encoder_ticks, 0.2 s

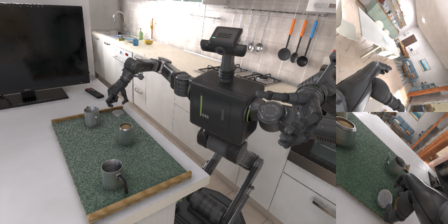R joints 96 119 -72 135 -93 67 -155, 303 -446 59, 0 0 -100, 99 -11 0, 32, tips 16 15 108, 16 79 109, 6 44 74, -9 40 66, -22 39 59. L joints 55 97 0 134 -112 61 -25, 431 326 366, 81 -58 2, -57 -78 27, 96, tips 15 12 123, 21 -106 124, 4 -106 125, -13 -107 122, -28 -104 102. Torso joints 195. Base. Camera 895 447 561, -66 -60 -45, -69 72 6
3138,3402,1232,3582,992,2807,284,32,16,15,108,16,79,109,6,44,74,-9,40,66,-22,39,59,2674,3151,2047,3570,778,2747,1762,96,15,12,123,21,-106,124,4,-106,125,-13,-107,122,-28,-104,102,195,0,0,2048

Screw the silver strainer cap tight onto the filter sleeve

3141,3402,1231,3582,992,2809,284,32,16,14,108,16,79,109,6,44,74,-10,40,65,-21,39,59,2722,3040,1960,3559,766,2734,1690,96,15,12,123,21,-106,124,4,-106,125,-13,-107,122,-28,-104,102,195,0,0,2048
